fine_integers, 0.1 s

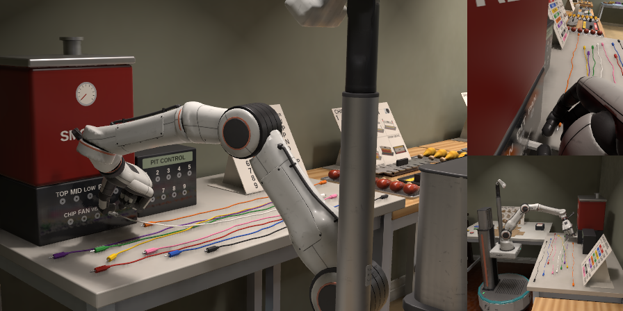R 813 6 58, 50 -1 -87, -2 -100 1, 4, tips 22 47 155, 26 82 157, 9 63 91, -15 60 81, -32 59 73. Base. Camera -615 939 522, 71 -68 -18, -69 -73 0
81301,605,5844,30265,-245,8063,430,2210,4729,15476,2580,8231,15725,886,6347,9066,-1472,6041,8053,-3152,5856,7305,0,0,0

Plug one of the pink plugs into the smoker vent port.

78378,694,8627,30307,22,8055,697,2410,4729,15476,2497,8659,15656,886,6347,9866,-1472,5741,8953,-3052,5556,8105,2,3,1
